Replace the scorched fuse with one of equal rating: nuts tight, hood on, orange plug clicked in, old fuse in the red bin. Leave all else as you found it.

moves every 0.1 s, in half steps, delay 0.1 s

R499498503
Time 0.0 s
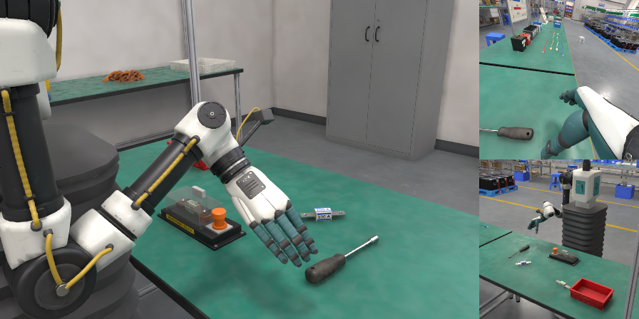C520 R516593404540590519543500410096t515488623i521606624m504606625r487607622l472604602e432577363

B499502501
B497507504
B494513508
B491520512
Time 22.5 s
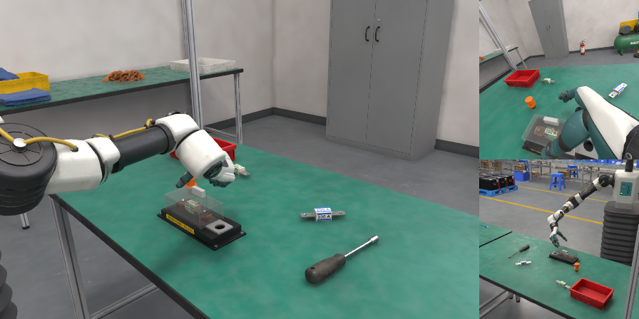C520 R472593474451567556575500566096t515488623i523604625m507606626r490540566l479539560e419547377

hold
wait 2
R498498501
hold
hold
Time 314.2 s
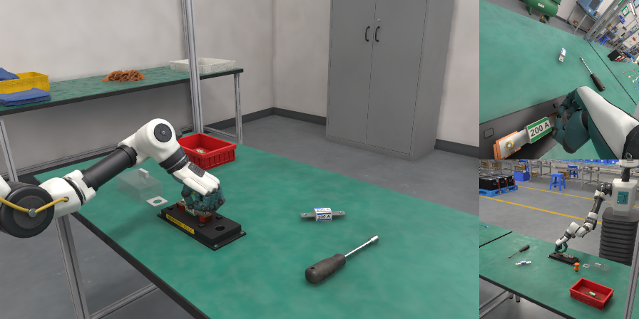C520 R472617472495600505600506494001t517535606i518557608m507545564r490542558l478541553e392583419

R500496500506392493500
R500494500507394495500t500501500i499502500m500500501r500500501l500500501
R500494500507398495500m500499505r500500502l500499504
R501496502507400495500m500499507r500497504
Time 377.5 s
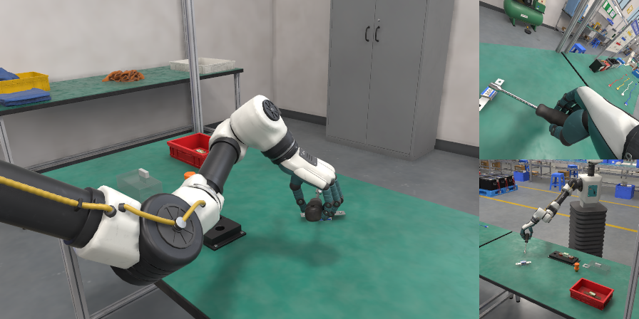C520 R531596435503599511599499485025t517527624i522567625m504568625r488566622l473564609e466568364

R488490518496462500500
R487488516497462497500
R484488518497462497500
R484486518496464495500
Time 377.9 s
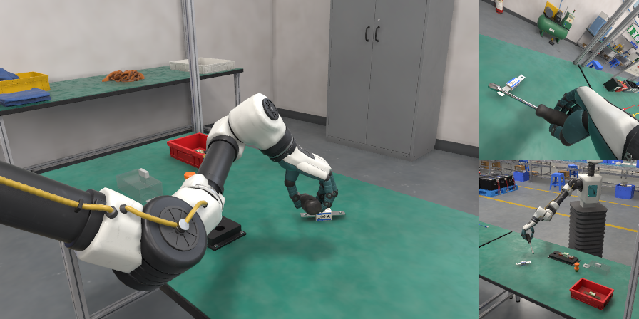C520 R529595439501600508599498514025t516527624i522567625m504567625r488566622l473564609e468568361

R484484518496464495500
R483486516496464495500
R483484516497462493500
R482484514496462491500
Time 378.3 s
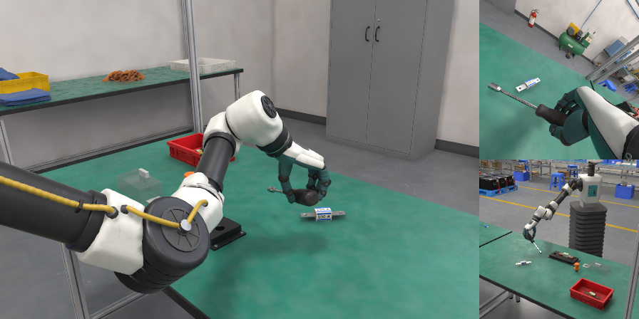C520 R526592443503600504591495541025t516527624i522567625m504567625r488566622l473564609e469567359

R482484514496464491500
R480482515498464490500
R480482515498464490500
R480482515498464490500
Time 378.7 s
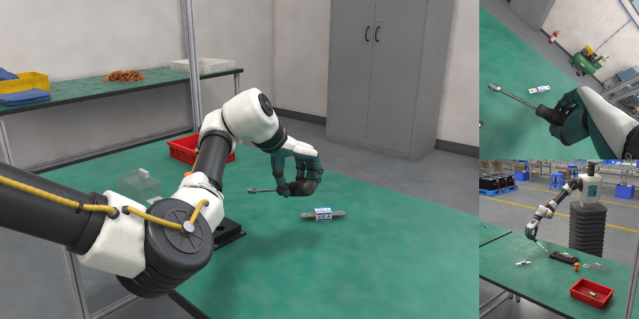C520 R522590447510599503575491565025t516527624i522567625m504567625r488566622l473564609e470567357

R479482513497464488500
R478486514499464487500
R478492514499464487500
R478494514499464487500
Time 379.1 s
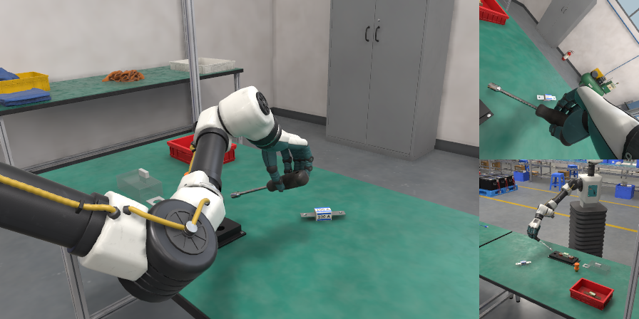C520 R519587450518598504554486583025t516527624i522567625m504567625r488566622l473564609e472566354

R476492515500466485500
R473492514502466484500
R473490514502466484500
R475482513502466484500
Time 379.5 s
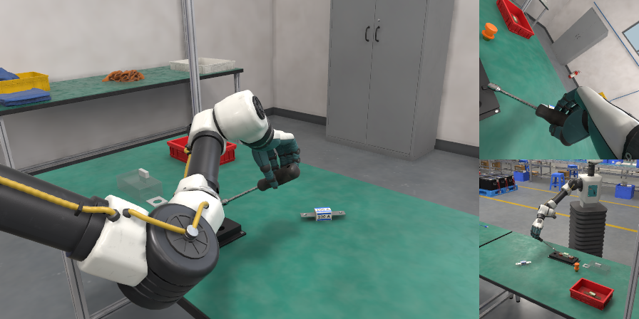C520 R514587454528595510528482594025t516527624i522567625m504567625r488566622l473564609e472567352

R472478512501466482500
R472474512503468481500t499531488
R472470512505468481500
R472468510505468481500
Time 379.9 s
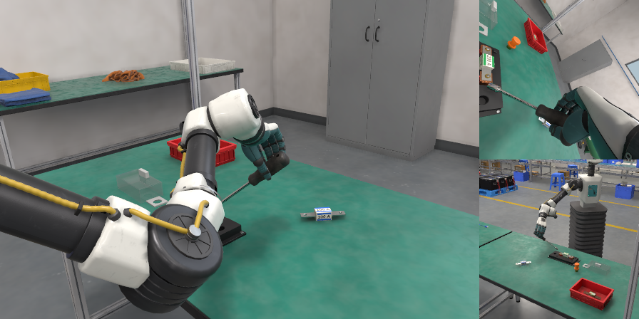C520 R509582457538591520501478598025t516527624i522567625m504567625r488566622l473564610e473566350

R470468511505468481500
R470466511507468480500
R470468511506468478500
R470472511506470478500
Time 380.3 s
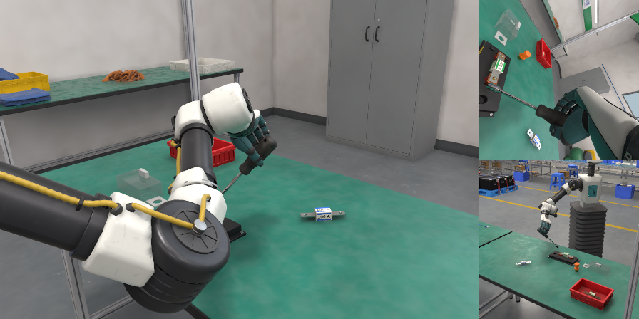C520 R503576460545583533474477594025t515527624i522567625m504567625r488566622l473564610e476563347

R467472510507470480500
R465476509508470479500
R466480508508472479500
R480486504505484487500
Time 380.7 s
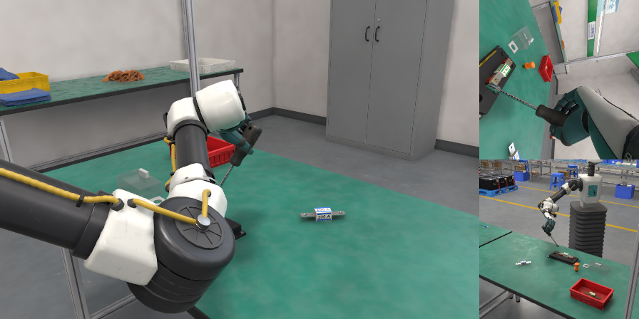C520 R497571464549573548450479584025t515527624i522567625m504567625r488566622l473564610e477561345

hold
R497496499
hold
R496494500502498499500
R481490502504488490500
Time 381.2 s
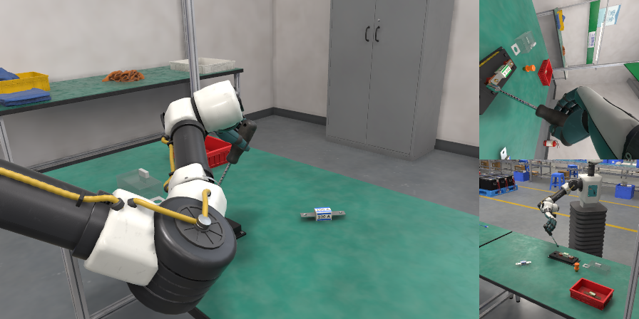C520 R495570464550570551445479581025t515527624i522567625m504567625r488566622l473564610e478561344

R467488503509478481500
R461488506512474477500
R461490506513474475500
R460494504515474474500
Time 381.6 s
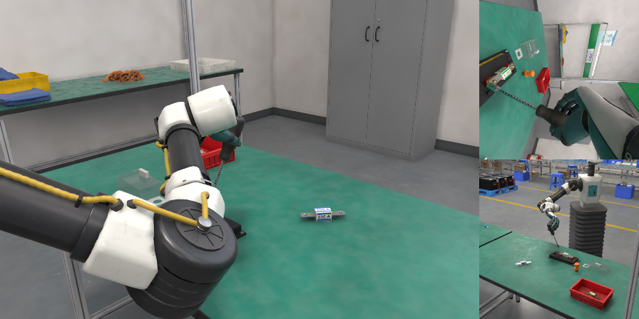C520 R489568466550559564430483570025t515527624i522567625m504567625r488566622l473564610e478561342

R460494504516474476500
R460494504516474476500t501530488i498482494
R461494506514474477500
R463494505512476477500
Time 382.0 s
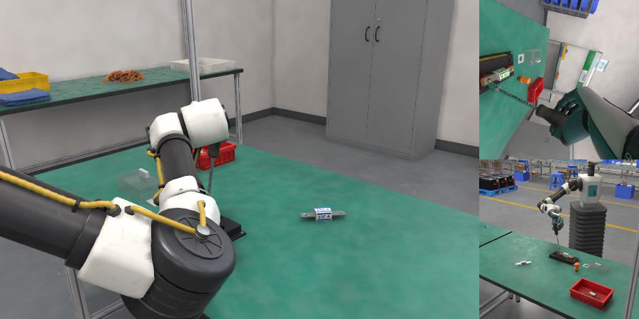C520 R481567468545541579416491553025t515527624i521567625m504567625r488566622l473564610e478562340

R467492505513478479500
R476492504509484485500
R483492501504490490500
R491494499502496495500
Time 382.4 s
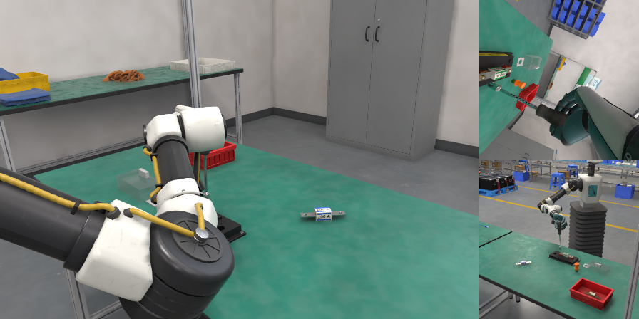C520 R475565469538529588409499540025t515527624i520567625m504567625r488566622l473564610e477563339

hold
hold
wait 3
R493498509492488497500
R489502520487474495500
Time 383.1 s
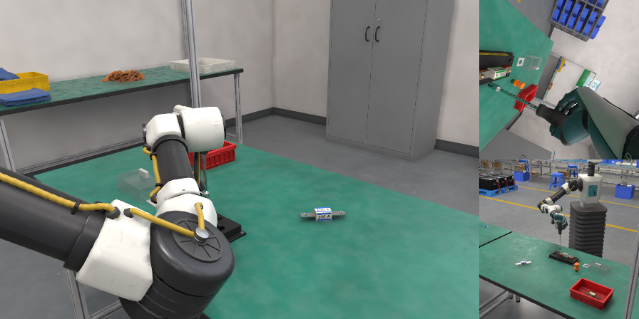C520 R474565469538528588408500540025t515527624i520567625m504567625r488566622l473564610e477563340

R489508515492466497500
R490514507497468499500
R489510505496480495500
R482504510491492493500
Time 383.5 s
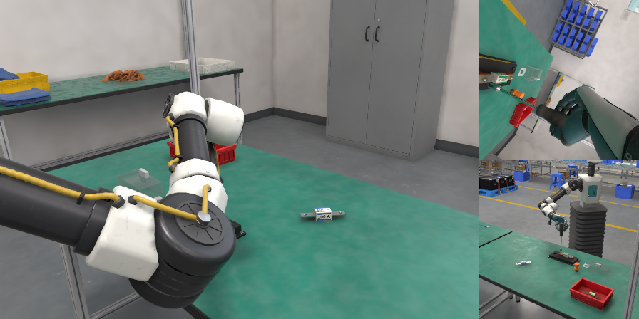C520 R472568473519533592402505519025t515527624i520567625m504567625r488566622l473564610e478560346

R478504516487500490500
R480506519487502490500
R488508512492500492500
R494506502
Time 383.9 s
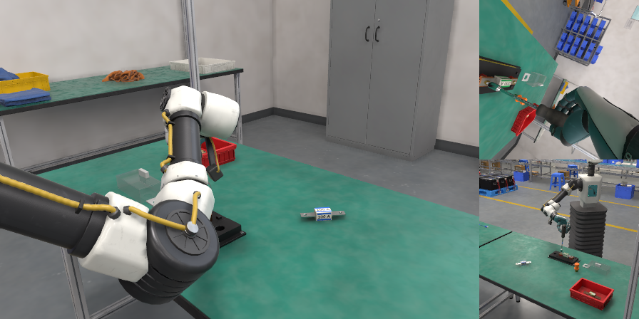C520 R469571476519539590402512515025t515527624i520567625m504567625r488566622l473564610e471567355

R498506496
R498504496
hold
hold
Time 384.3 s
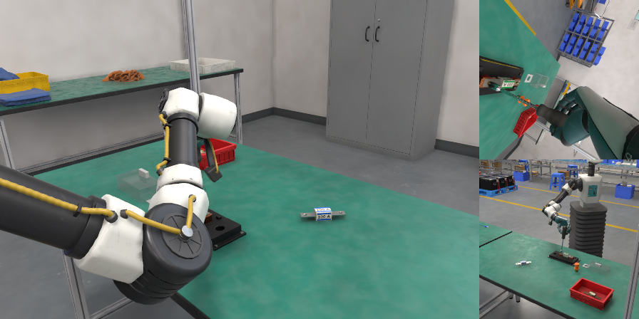C520 R468573476519539590402514515025t515527624i520567625m504567625r488566622l473564610e470568356

R497496499
R498494501
R495494504
R492494506
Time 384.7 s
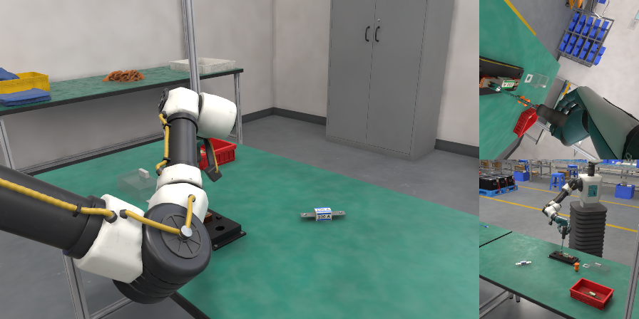C520 R468572477519540590402514515025t515527624i520567625m504567625r488566622l473564610e470568356

hold
R496496500t500530489i500482494r500497499l499499499
R497498497
R498498496
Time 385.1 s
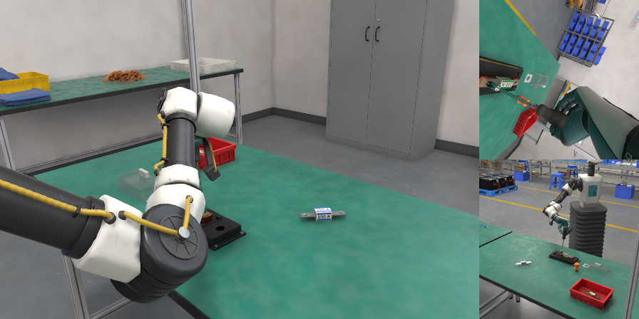C520 R468573478519540590402514515025t515527624i521567625m504567625r488566622l472564609e468569357

R501498493
R504498490500502500500
R504498490500506500500
R503498492502512499500
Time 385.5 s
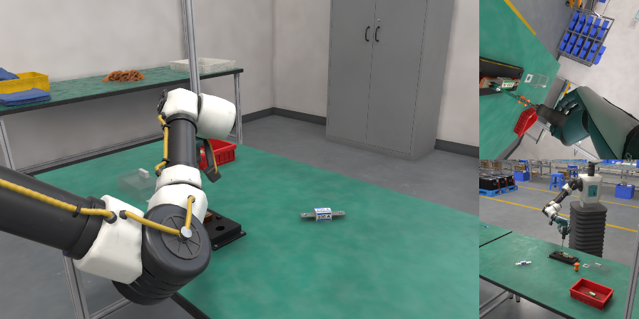C520 R468573476520540590402513516025t515527624i521567625m504567625r488566621l472563609e470568356

R500500496501522497500
R495500498500528496500
R491500499502532495500
R492498501503532497500
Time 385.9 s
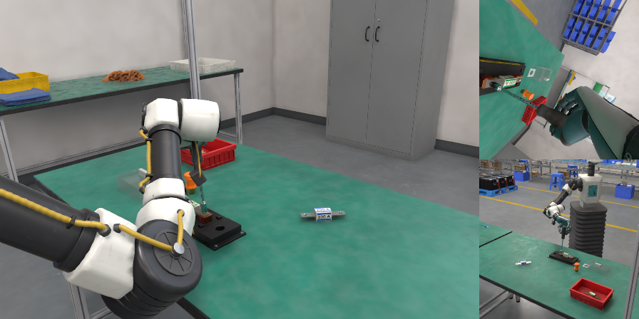C520 R469573476535538585406515532025t516527624i521567625m504567625r488566621l472563609e467572354

R494494501503532497500
R494494501503534497500
R493496499505532496500
R495494498505532496500
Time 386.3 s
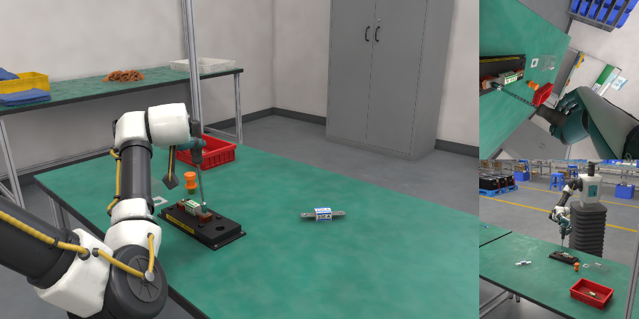C520 R469573476556536575417515554025t516527624i521567625m504567625r488566621l472563609e455582357

R499494494506530499500
R504494490510526504500
R508494483512518508500
R510494483512512508500
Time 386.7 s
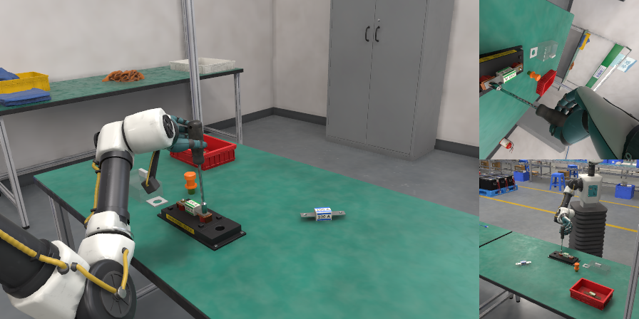C520 R470573474569533565429510570025t515527624i521567625m504567625r488566621l472563609e444588359

R504496490508514503500
R496500500503518501500
hold
hold
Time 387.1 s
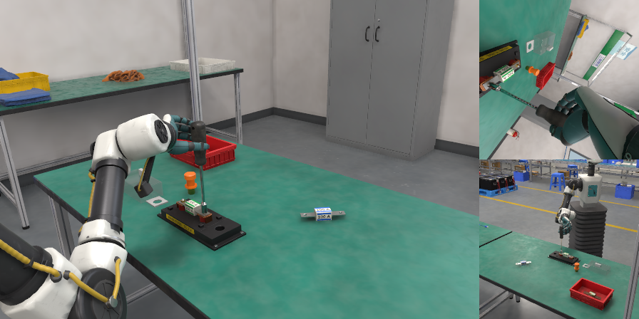C520 R471573473574533559437504577025t515526624i521567625m504567625r488566621l472563609e440590358

R499498498499502498500
hold
hold
R496498500500516500500
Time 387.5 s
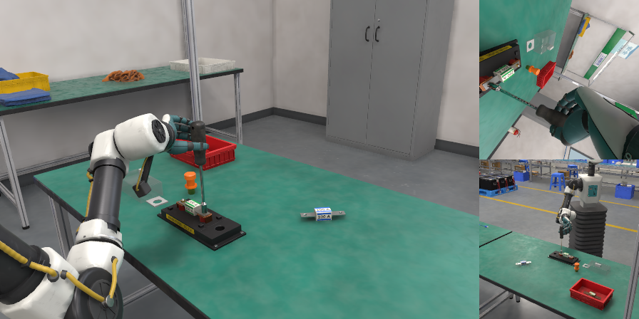C520 R471573473574532558437504578025t515526624i521567625m504567625r488566621l472563609e439591358

R494498502500530500500
R493498505498536501500
R495498504498536501500
R494498502499538498500
